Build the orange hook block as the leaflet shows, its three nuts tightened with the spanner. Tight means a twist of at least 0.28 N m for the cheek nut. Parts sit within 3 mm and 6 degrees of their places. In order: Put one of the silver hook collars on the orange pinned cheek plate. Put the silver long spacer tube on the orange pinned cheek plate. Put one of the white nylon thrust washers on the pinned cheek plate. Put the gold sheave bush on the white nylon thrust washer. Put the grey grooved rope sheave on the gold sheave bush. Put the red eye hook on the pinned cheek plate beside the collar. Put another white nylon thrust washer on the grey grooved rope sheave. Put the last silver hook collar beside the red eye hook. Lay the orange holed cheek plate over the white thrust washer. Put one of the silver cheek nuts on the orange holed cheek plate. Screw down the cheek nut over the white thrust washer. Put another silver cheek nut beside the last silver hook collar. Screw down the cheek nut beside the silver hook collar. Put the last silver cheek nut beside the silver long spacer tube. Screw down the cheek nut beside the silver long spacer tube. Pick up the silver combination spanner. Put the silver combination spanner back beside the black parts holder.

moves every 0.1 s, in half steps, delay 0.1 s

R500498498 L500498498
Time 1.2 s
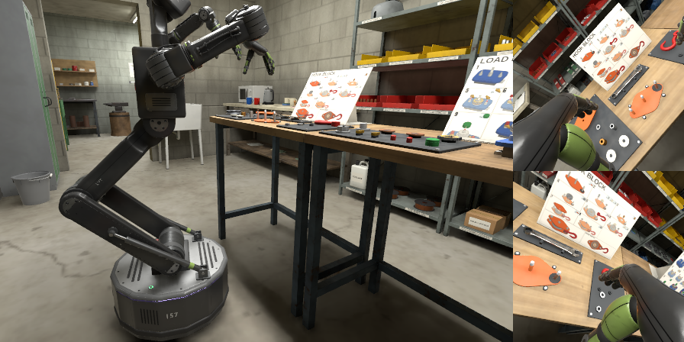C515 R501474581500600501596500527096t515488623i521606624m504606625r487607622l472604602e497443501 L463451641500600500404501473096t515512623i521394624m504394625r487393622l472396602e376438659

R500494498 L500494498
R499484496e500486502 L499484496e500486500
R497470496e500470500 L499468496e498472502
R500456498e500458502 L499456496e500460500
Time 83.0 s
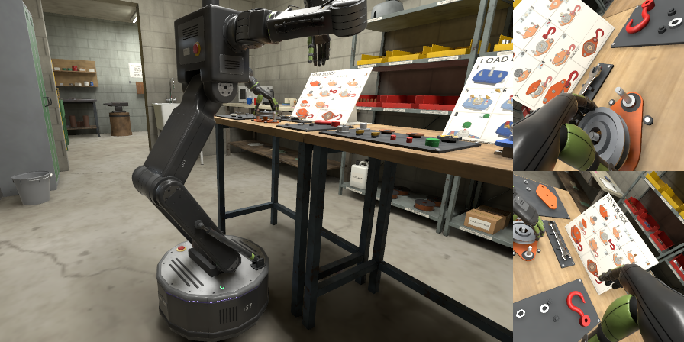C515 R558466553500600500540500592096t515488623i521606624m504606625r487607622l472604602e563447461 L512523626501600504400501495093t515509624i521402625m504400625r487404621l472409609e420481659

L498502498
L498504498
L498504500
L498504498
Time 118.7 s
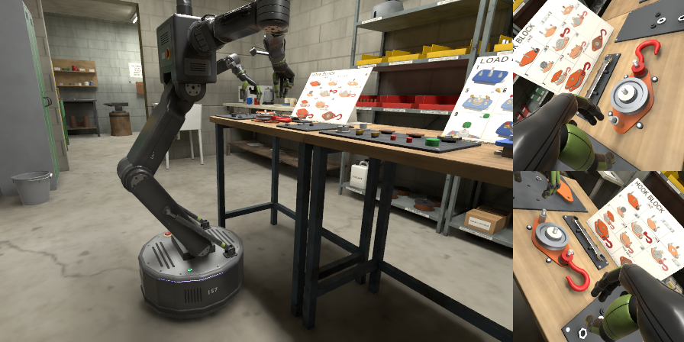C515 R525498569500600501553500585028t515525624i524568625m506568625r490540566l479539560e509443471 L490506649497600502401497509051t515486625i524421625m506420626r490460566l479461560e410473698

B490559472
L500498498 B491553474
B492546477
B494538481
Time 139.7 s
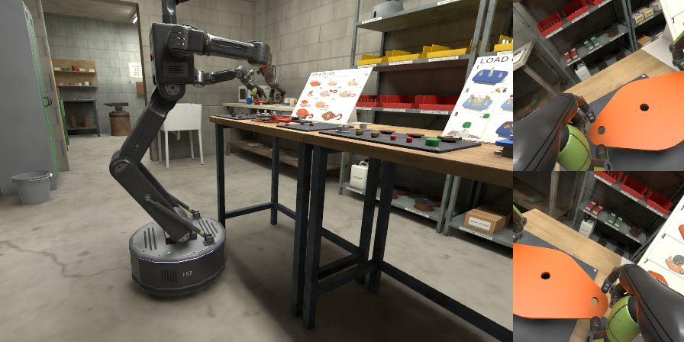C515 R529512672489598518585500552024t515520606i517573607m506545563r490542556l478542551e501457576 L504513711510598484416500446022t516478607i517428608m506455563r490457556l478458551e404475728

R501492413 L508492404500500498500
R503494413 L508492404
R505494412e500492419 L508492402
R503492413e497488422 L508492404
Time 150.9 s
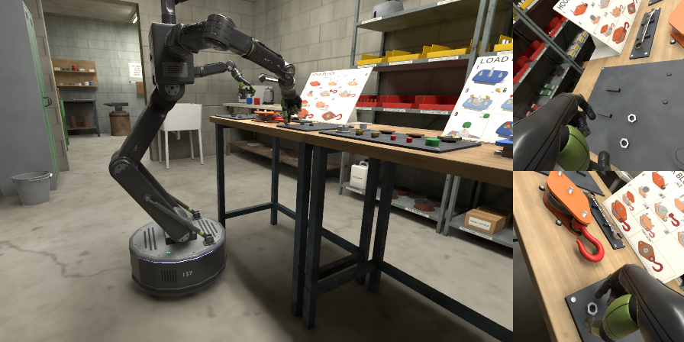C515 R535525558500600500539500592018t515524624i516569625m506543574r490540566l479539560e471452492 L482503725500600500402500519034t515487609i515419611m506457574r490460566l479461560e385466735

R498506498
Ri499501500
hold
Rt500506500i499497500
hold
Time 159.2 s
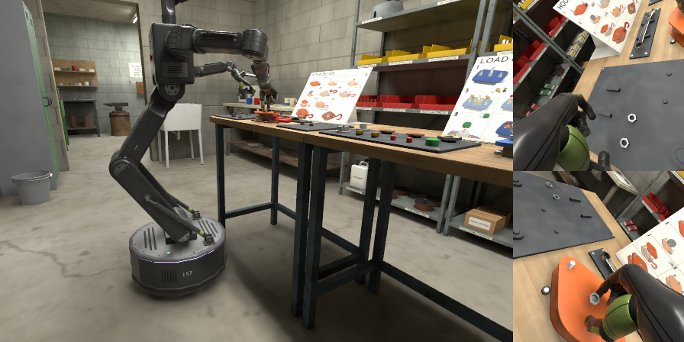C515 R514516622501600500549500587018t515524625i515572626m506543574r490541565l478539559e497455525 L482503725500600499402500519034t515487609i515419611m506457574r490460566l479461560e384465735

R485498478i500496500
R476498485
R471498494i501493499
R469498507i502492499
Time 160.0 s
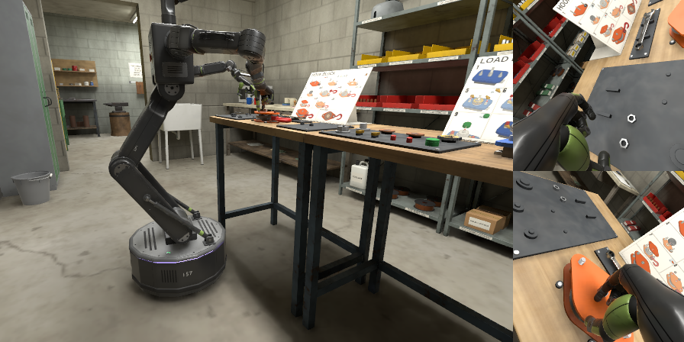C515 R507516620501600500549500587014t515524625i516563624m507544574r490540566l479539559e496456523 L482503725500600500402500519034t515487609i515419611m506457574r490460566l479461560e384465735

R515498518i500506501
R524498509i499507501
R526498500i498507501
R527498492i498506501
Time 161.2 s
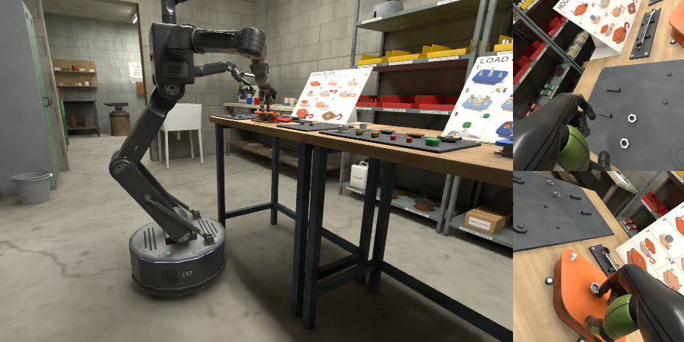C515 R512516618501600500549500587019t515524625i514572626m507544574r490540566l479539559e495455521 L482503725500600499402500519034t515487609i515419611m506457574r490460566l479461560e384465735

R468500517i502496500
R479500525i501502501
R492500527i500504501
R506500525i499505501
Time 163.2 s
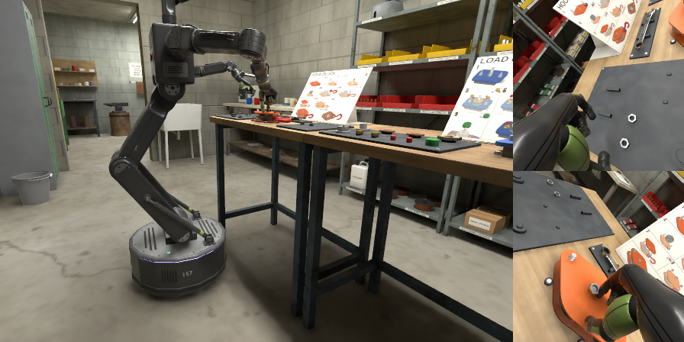C515 R512516618500600500549500587018t515524625i514570625m507544574r490540566l479539559e496456521 L482503725500600499402500519034t515487609i515419611m506457574r490460566l479461560e384465735

R470498504e503498506
R474498516e508498515
R483498525e511502523
R496498525i500503501e512502525
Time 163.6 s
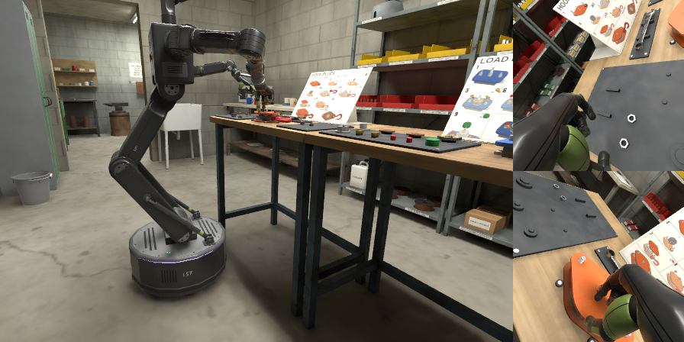C515 R507516620500600500549500587015t515524625i516564624m507544574r490540566l479539559e496456522 L482503725500600500402500519034t515487609i515419611m506457574r490460566l479461560e384465735

R507498523i500505502
R514500516i500506502
R520498509i500505501
R524498500
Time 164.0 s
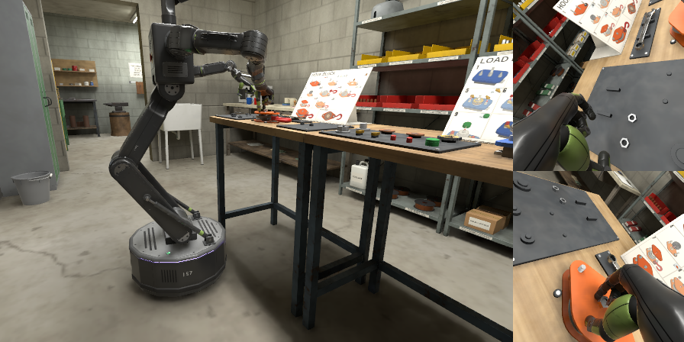C515 R508516625500600499549500587016t515524625i516567626m507544574r490540566l479539559e498456527 L482503725500600499402500519034t515487609i515419611m506457574r490460566l479461560e385465735

R525498490i498505501
R520498483i498502500
R513498476
R502500473i499499499
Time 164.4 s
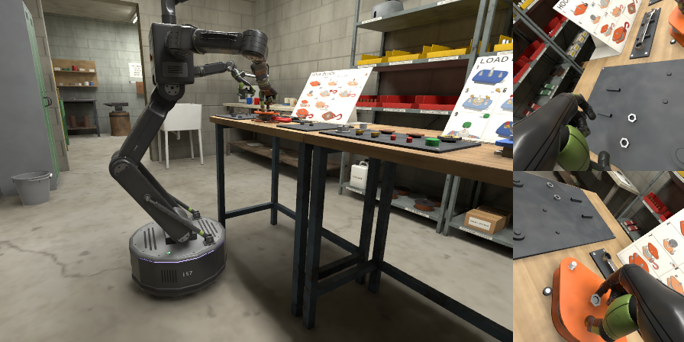C515 R513516623500600500549500587018t515524625i515572626m507544574r490540566l479539559e498456526 L482503725500600499402500519034t515487609i515419611m506457574r490460566l479461560e385465735

R492500475i500498499
R483498478i500496499
R476498487
R473498496t499500500i501494500
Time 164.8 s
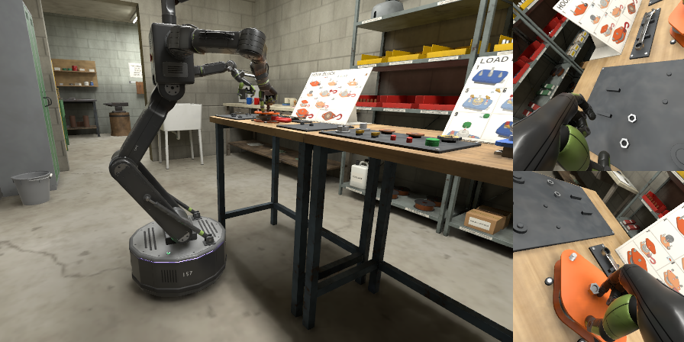C515 R512516618501600500549500587020t515524625i514574626m507544574r490540566l479539559e495455521 L482503725500600499402500519034t515487609i515419611m506457574r490460566l479461560e384465735

R469498507
R466500517i502493499
R472500526i501498500
R490500530i500502500
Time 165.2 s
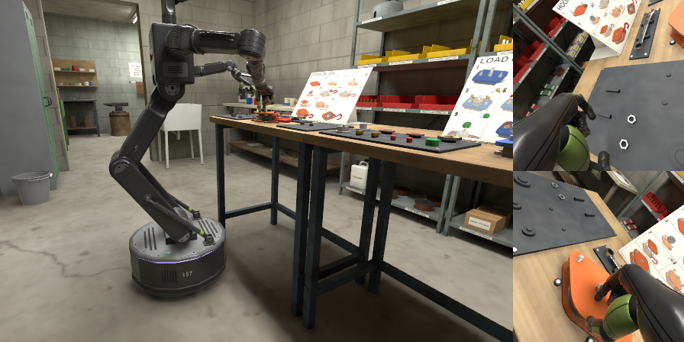C515 R507516619500600500549500587014t515524625i516564624m507544574r490540566l479539559e495456521 L482503724500600500402500519034t515487609i515419611m506457574r490460566l479461560e385465735

R506500527i499504501
R515498520i499504501
R522498509i499506501
R526498498i499506501e503492504
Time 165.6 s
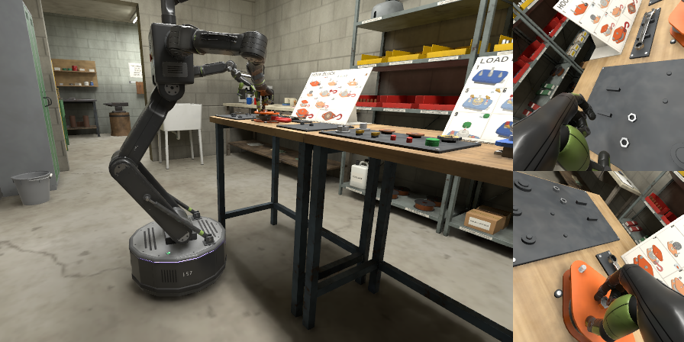C515 R508516625500600499549501587015t515524625i516565625m507544574r490540566l479539559e498457527 L482504725500600499402500519034t515487609i515419611m506457574r490460566l479461560e385465735

R527498490i499506500e499492496
R522498483t501500500e496494488
R513500476e493494483
R502498473i500499500
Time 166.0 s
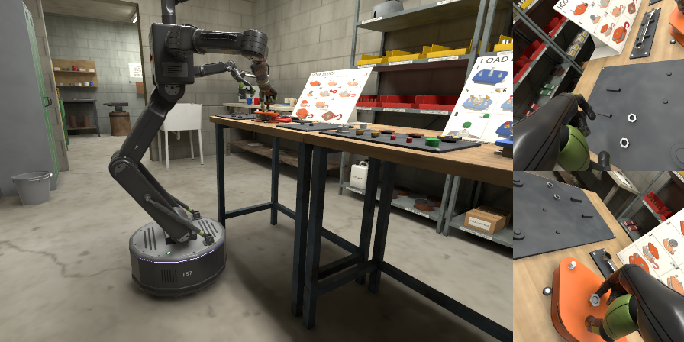C515 R513516623500600500549500587018t515525625i515572625m507544574r490540566l479539559e498456526 L482504725500600499402500519034t515487609i515419611m506457574r490460566l479461560e385465735

R492498475t499501500i500499500
R485500478t500507499i501492499m500500499r500500499l500500499
R478498487t501512497i502487497m500500497r500500497l501500497
R473498496t501513497i502485497
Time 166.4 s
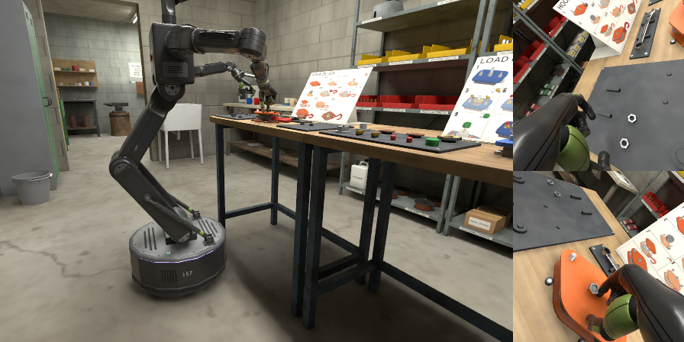C515 R512516618501600500549500587014t515528624i514572625m507544573r490540565l478539559e496455522 L482503725500600499402500519034t515487609i515419611m506457574r490460566l479461560e385465735

R469498507t500494501i501499501m500500501r500500501l500500501
R474498514t499489502i499508503l500500502
R485498520i499508502
R498500525i499507501r500500501l500500501
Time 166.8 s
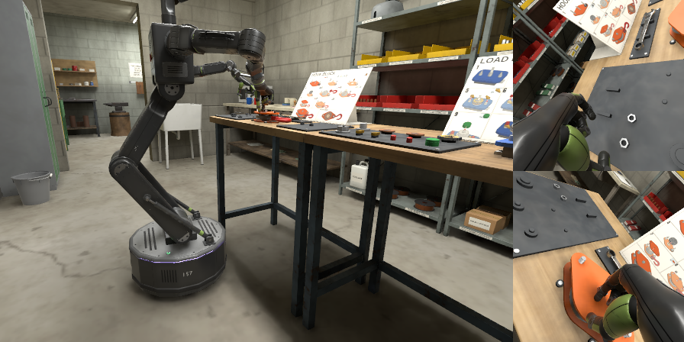C515 R507516620500600500549500587012t515527624i516564625m507544573r490540565l479539559e496456522 L482503725500600499402500519034t515487609i515419611m506457574r490460566l479461560e384465735

R507500523i499507501
R517498518i499509501
R524498511
R527498502i499506500
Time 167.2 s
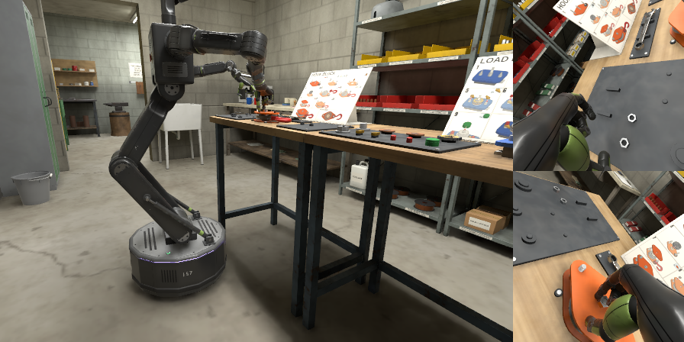C515 R508516624500600500548500587017t515524624i516568625m507544574r490540566l478539559e498456526 L482503725500600499402500519034t515487609i515419611m506457574r490460566l479461560e385465735

R525498492
R520498483i499501500
R511498476
R502498473i500497500
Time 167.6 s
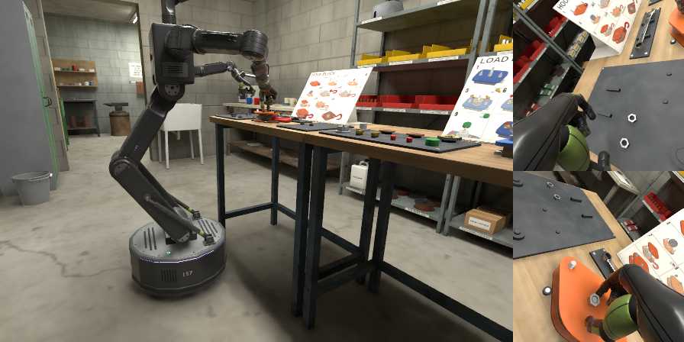C515 R513516623500600500549500587020t515524624i515573626m507544574r490540566l478539559e498456526 L482503725500600499402500519034t515487609i515419611m506457574r490460566l479461560e385465735

R497500480i500496500
R497500490
Ri501496500
Ri501495499
hold
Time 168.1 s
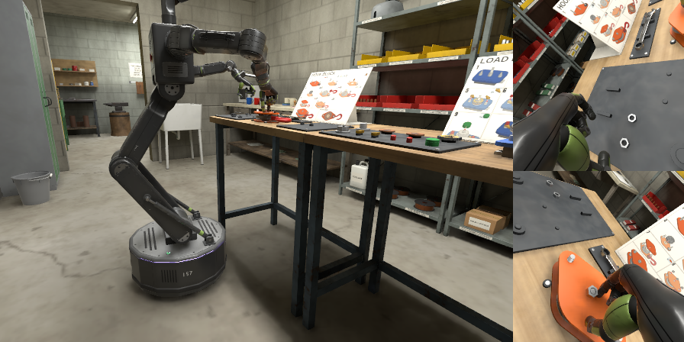C515 R513516620501600500549500587019t515524624i514572626m507544574r490540566l478539559e496456523 L482503725500600499402500519034t515487609i515419611m506457574r490460566l479461560e384465735

R493500493i501495499
R484498488i501495499
R476498487i501494499
R471498494
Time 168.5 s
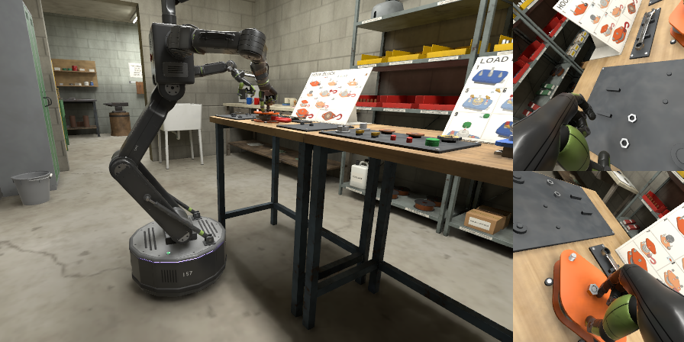C515 R512516618501600500549500587018t515524624i514571625m507544574r490540566l478539559e496456522 L482503725500600499402500519034t515487609i515419611m506457574r490460566l479461560e384465735

R468498505i502494500
R474498516
R485498524i500502501e512500525
R496498525i499503500e514494526
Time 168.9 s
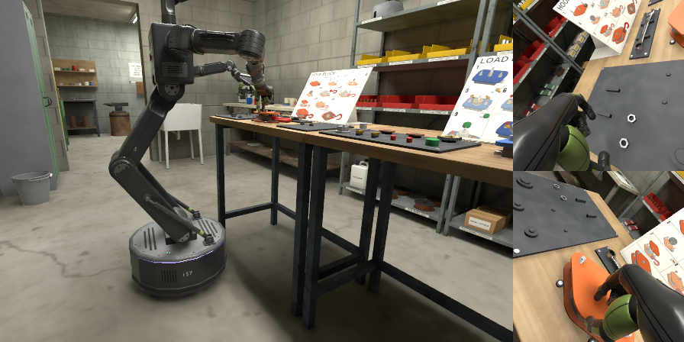C515 R507516620500600500549500587015t515524624i516564625m507544574r490540566l478539559e496457522 L482503725500600499402500519034t515487609i515419611m506457574r490460566l479461560e384465735

R505498521i499506501e511496523
R514498516i499507501
R520498509i499506501
R524500500
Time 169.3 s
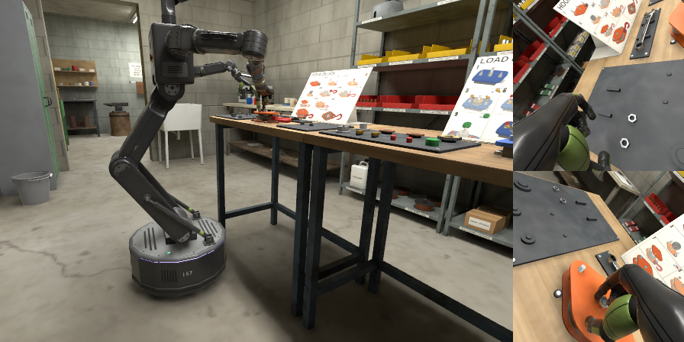C515 R508516625500600499549500587016t515524624i516567625m507544574r490540566l478539559e498456527 L482503725500600499402500519034t515487609i515419611m506457574r490460566l479461560e385465735

R525498492
R522500483i498502500
R513500476
R502500471i499500499
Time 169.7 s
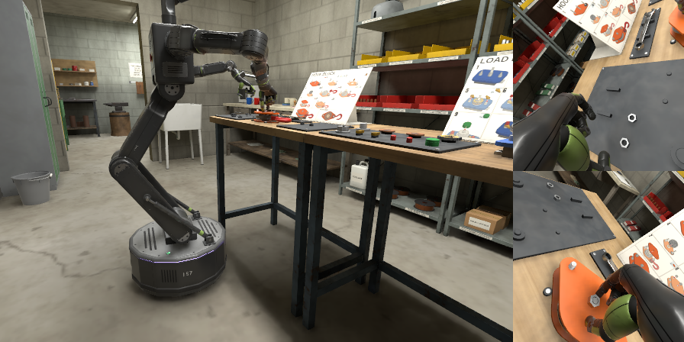C515 R513516623500600500549500587019t515524624i515572626m507544574r490540566l478539559e498456526 L482503725500600499402500519034t515487609i515419611m506457574r490460566l479461560e385465735

R492500475i500499499
R485498478i500497499
R478498487
R473498494i501495500
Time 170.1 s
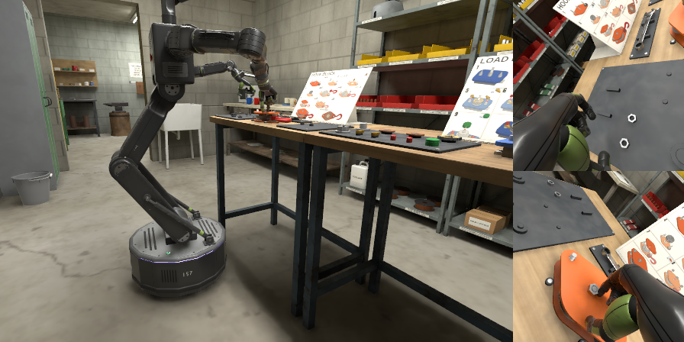C515 R512516618501600500549500587020t515524624i514575625m507544574r490540566l478539559e496455522 L482503725500600499402500519034t515487609i515419611m506457574r490460566l479461560e385465735

R468498505i501494500
R468498517i501494500
R474498528i501498500
R490500530
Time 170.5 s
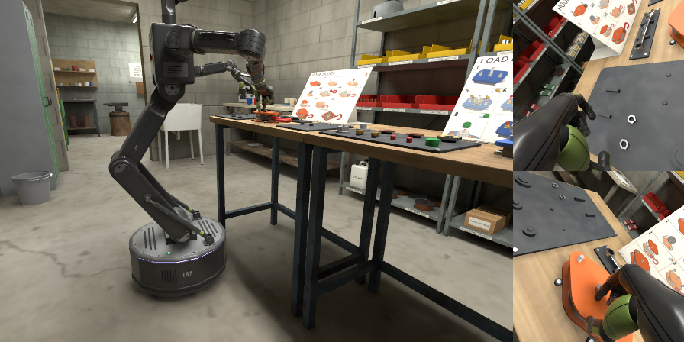C515 R507516619500600500549500587015t515524624i515564624m507544574r490540566l478539559e495456521 L482503724500600500402500519034t515487609i515419611m506457574r490460566l479461560e385465735

R506500525i500504501
R515498520i500504501
R522498509i499505501
R524498500i498506501
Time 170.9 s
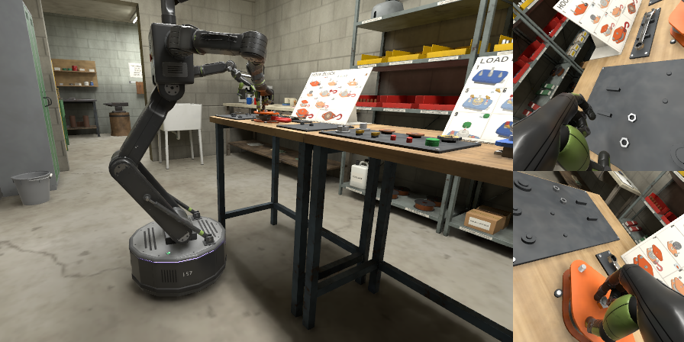C515 R508517625500600499549500587016t515523624i516565625m507544574r490540566l478539559e498457527 L482503725500600499402500519034t515487609i515419611m506457574r490460566l479461560e385465735

R527498492t500501500i498506501
R524498482t500501500
R515500476i499501500e493492483
R502500471e491494477
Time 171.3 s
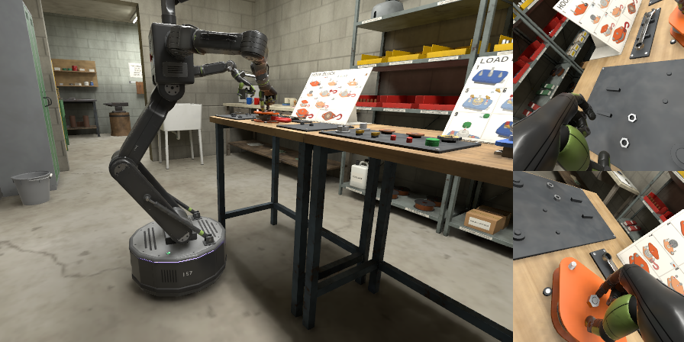C515 R513516623500600500549500587018t515524624i515572626m507544574r490540566l478539559e498456526 L482503725500600499402500519034t515487609i515419611m506457574r490460566l479461560e385465735

R492500475i500499500e491496477
R483500478i500497499e491500481
R478500487i501496499e494502489
R473500494i501495499e499498496
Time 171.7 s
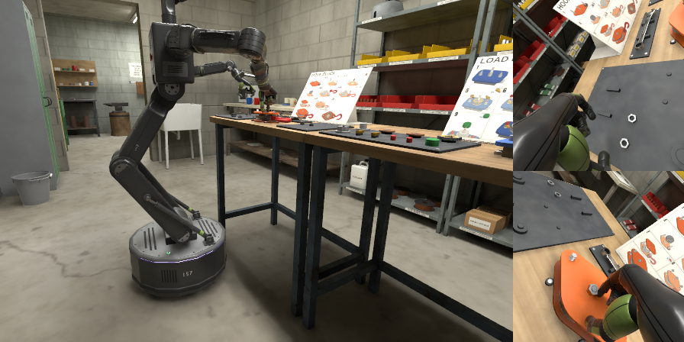C515 R512516618501600500549500587020t515524624i514575626m507544574r490540566l478539559e496455522 L482503725500600499402500519034t515487609i515419611m506457574r490460566l479461560e384464735

R468498505i502493499e503502506
R466498517500498502500i502493499e508504515
R472498528i502495500e512504525
R490498530i500501501
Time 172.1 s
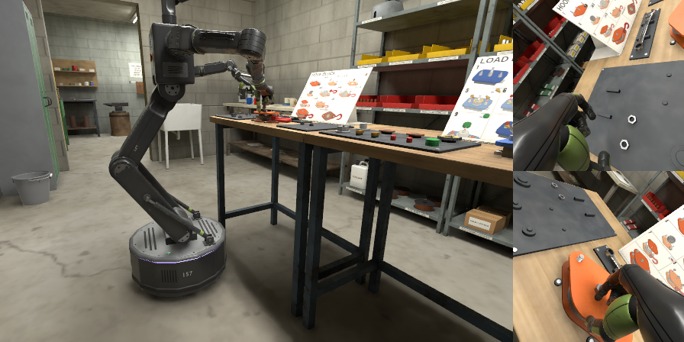C515 R507516619500600500550500587015t515524624i516565624m507544574r490540566l478539559e496455521 L482503724500600500402500519034t515487609i515419611m506457574r490460566l479461560e385465735

R506498525i500502501
R515500518i499504501
R522498509i499506501
R524498500i499505501
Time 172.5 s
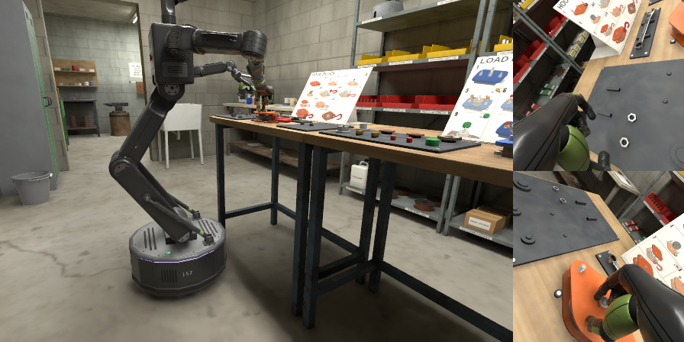C515 R508516625500600500549500587015t515524624i516566625m507544574r490540566l478539559e498456527 L482504725500600499402500519034t515487609i515419611m506457574r490460566l479461560e385465735

R525498490i498505500
R522498483
R515500476
R504500473
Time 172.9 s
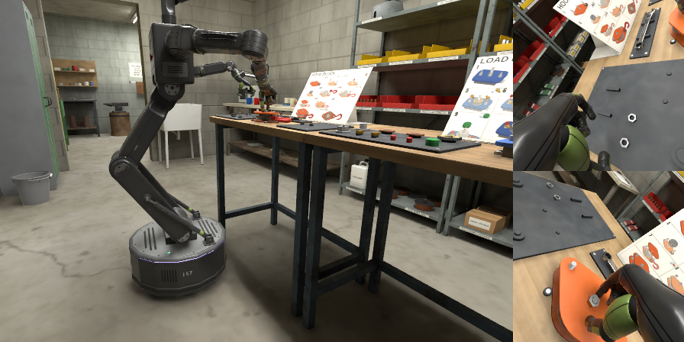C515 R513516623500600500549500587018t515525624i514572625m507544574r490540566l478539559e498456526 L482503725500600499402500519034t515487609i515419611m506457574r490460566l479461560e385465735

R497498478i500499500
Ri500497500
Ri500497500
Ri500497500
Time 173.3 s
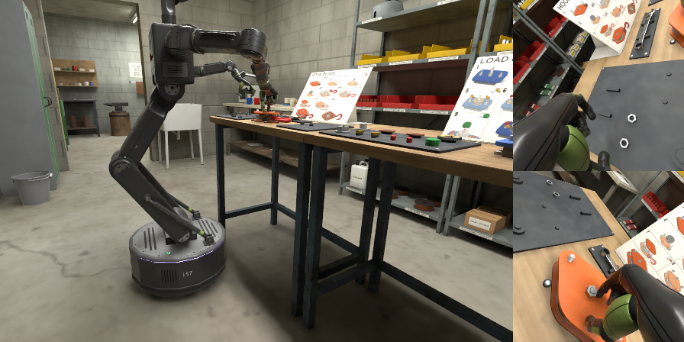C515 R513516620500600500549500587018t515524624i514571626m507544574r490540566l478539559e496455523 L482503725500600499402500519034t515487609i515419611m506457574r490460566l479461560e385465735

R498500498i501497500
R493500495
R484498488i501497500
R476498487
R471500494i501495499
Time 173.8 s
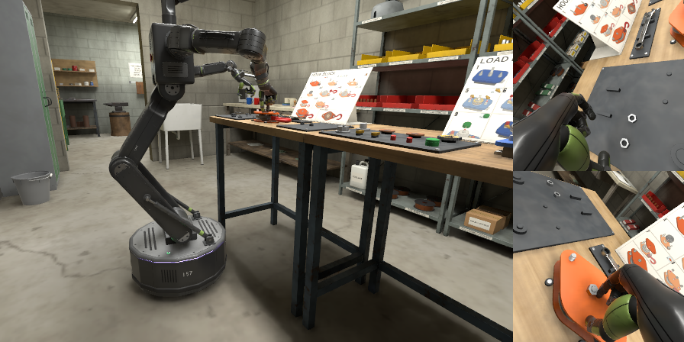C515 R512516618500600500550500587018t515524624i514572626m507544574r490540566l478539559e496455522 L482503725500600499402500519034t515487609i515419611m506457574r490460566l479461560e385465735

R468500505
R470498517
R483498525
R496498525i500502500
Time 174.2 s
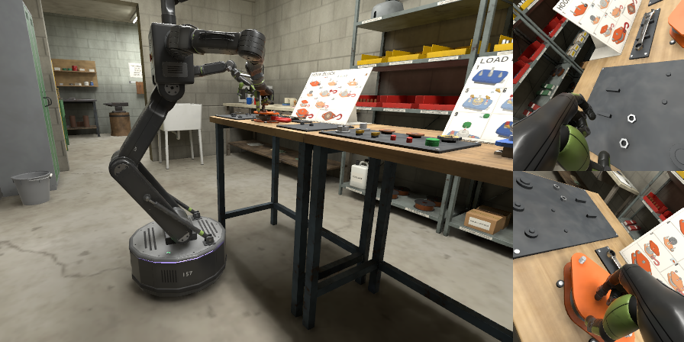C515 R507516620500600500549500587015t515524624i515566625m507544574r490540566l478539559e496456522 L482503725500600500402500519034t515487609i515419611m506457574r490460566l479461560e384465735

R507498521i500504501
R514498516i499506501
R520498509i499505501e506494515
R524498500e503492508
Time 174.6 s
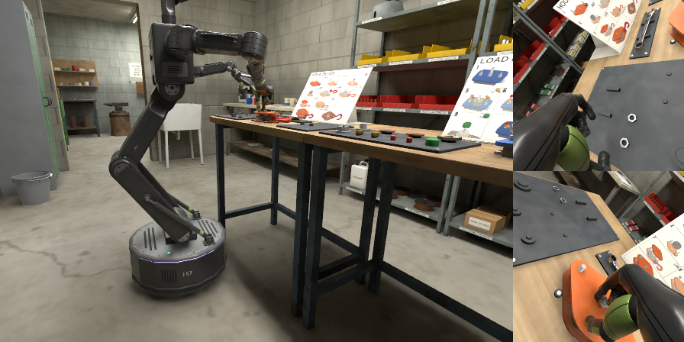C515 R508516625500600500549500587016t515524624i516566625m507544574r490540566l478539559e498457527 L482503725500600499402500519034t515487609i515419611m506457574r490460566l479461560e385465735

R527498492i499505501e499494496
R522500483i499502500e496496486
R511498476i499500500
R502498471i500498499
